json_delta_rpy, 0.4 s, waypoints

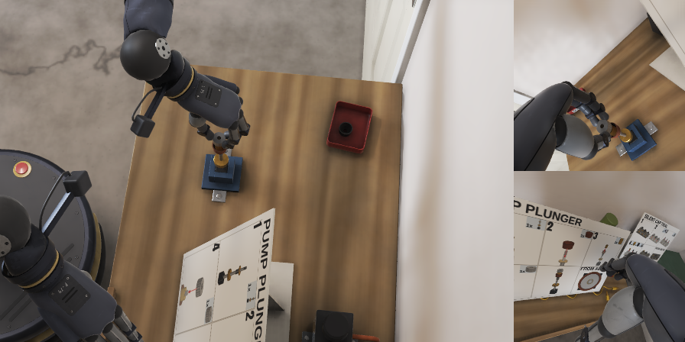R 622 -8 311, 0 0 -100, 100 0 0, 96, tips 15 -12 123, 21 106 124, 4 106 125, -13 107 122, -28 104 102. L 511 340 158, -1 0 -100, -88 -47 0, 13, tips 14 -33 124, 24 -62 125, 6 -61 125, -10 -42 56, -22 -42 51. Base. Camera 927 -73 1360, -25 31 -92, 77 64 1

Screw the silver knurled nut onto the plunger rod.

{"right": {"position": {"x": 0.1, "y": 0.1, "z": -0.1}}, "left": {"position": {"x": -0.4, "y": 0.6, "z": -5.0}, "grip": 0.00, "thumb": {"thumb_x": 1.3, "thumb_y": -9.8, "thumb_z": -2.9}, "index": {"index_x": -1.0, "index_y": 5.6, "index_z": -1.7}, "middle": {"middle_x": 0.4, "middle_y": 4.4, "middle_z": -1.7}, "ring": {"ring_x": -0.2, "ring_y": -0.2, "ring_z": -0.4}, "little": {"little_x": 0.4, "little_y": 0.0, "little_z": 0.0}}}
